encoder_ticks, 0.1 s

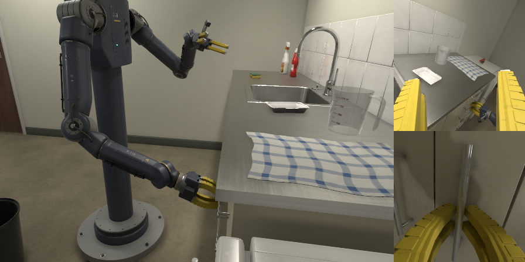R joints 7 27 -15 66 -135 0 -104, 657 -436 34, 94 3 -34, 34 1 94, 9. L joints 35 38 -34 137 50 -54 -116, 553 70 554, 68 -73 -7, -65 -65 40, 110. Camera 699 -1206 586, -17 92 -35, 98 19 2
2131,2359,1877,2803,507,2043,863,9,2447,2482,1665,3608,2615,1429,724,110

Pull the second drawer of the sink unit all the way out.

2126,2359,1882,2809,505,2047,861,0,2447,2482,1665,3608,2615,1429,724,110
